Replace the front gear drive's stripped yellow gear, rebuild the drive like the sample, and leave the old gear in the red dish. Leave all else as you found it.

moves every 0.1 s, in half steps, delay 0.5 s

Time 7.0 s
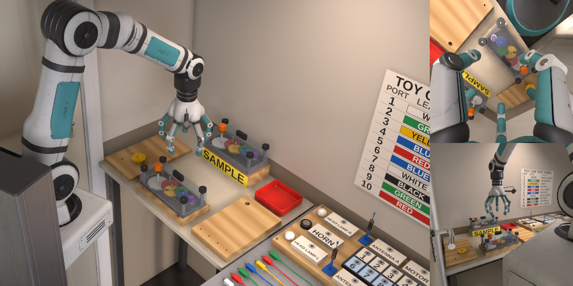C535 R490728573500600500443500582107t500434647i556482647m535548647r465548647l443482647e429614508

R484510503502530500500t500510500i488504500m493490500r507490500l512504500
R484510503500530500500t500511500i489504500m493490500r507490500l511504500
R484508503500528502500t500511499i494502499m496495499r504495499l506502499
R486508503500528502500t500511499i494502499m496495499r504495499l506502499
R486510501500528500500t500511500i495501500m497496500r503496500l505501500
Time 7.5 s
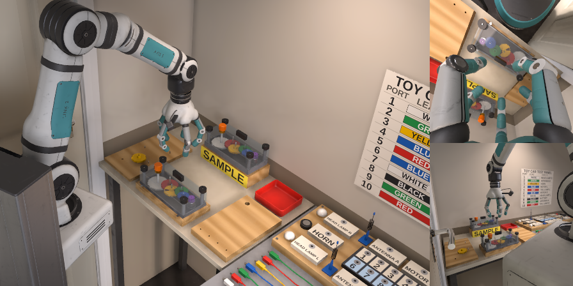C535 R485731574500600499468501595075t500447647i540487647m525534647r475534647l460487647e429614509

R486510503500528500500t500511500m498497500r502497500l504501500
R484508503500528500500t500508497i487504495m492489495r508489495l513504495
R484510502500528500500t500501500i499500500m500499500r500499500l501500500
R486512501502530500500t500501501
R486512503502530500500t500507498i492503496m495493496r505493496l508503496
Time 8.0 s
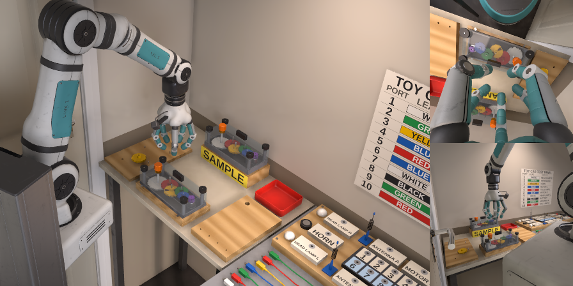C535 R482733575500600500493500600049t500463646i528491647m517524647r483524647l471491647e428614510

R486510503500528500500t500519491i476508485m485479485r515479485l524508485
R488510503500528500500t500500501i504499501m502503501r498503501l497499501
R488512501500528500500
R488514501500528500500t500490505i515496507
R488514503500528500500
